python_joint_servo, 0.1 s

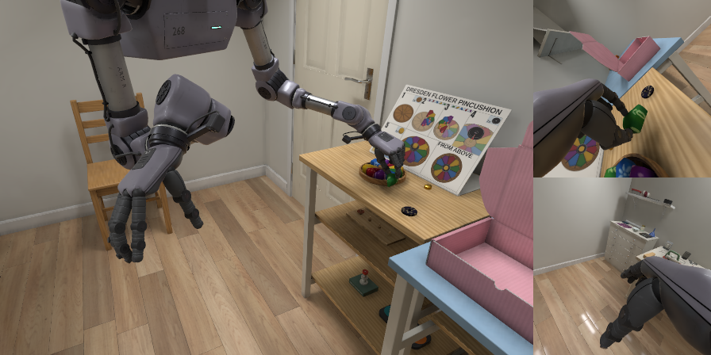R joints -11 -8 130 -50 -93 81, 339 -371 254, 34 -12 -93, -6 -99 10, 96, tips 15 -12 123, 26 105 124, 5 106 125, -16 106 122, -40 102 103. L joints -10 31 93 53 -29 -41, 475 419 69, 37 6 -93, -85 42 -31, 12, tips 14 -28 124, 22 -65 125, 5 -45 63, -12 -43 56, -28 -40 50. Torso joints 741. Base. Camera 706 -634 566, -51 73 -45, 83 56 -1
right.servo_j([-0.190, -0.139, 2.265, -0.881, -1.630, 1.416])
right.gripper.move(0.096)
right.move_thumb(0.015, -0.012, 0.123)
right.move_index(0.026, 0.105, 0.124)
right.move_middle(0.005, 0.106, 0.125)
right.move_ring(-0.016, 0.106, 0.122)
right.move_little(-0.040, 0.102, 0.103)
left.servo_j([-0.178, 0.541, 1.632, 0.917, -0.501, -0.716])
left.gripper.move(0.012)
left.move_thumb(0.014, -0.028, 0.124)
left.move_index(0.022, -0.065, 0.125)
left.move_middle(0.005, -0.045, 0.063)
left.move_ring(-0.012, -0.043, 0.056)
left.move_little(-0.028, -0.040, 0.050)
torso.move(0.741)
base.move(0.000, 0.000, 0.000)

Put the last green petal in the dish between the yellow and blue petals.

left.servo_j([-0.248, 0.494, 1.680, 0.518, -0.424, -0.305])
left.gripper.move(0.000)
left.move_thumb(0.016, -0.037, 0.122)
left.move_index(0.021, -0.055, 0.122)
left.move_middle(0.005, -0.044, 0.063)
left.move_ring(-0.012, -0.043, 0.055)
left.move_little(-0.027, -0.039, 0.051)
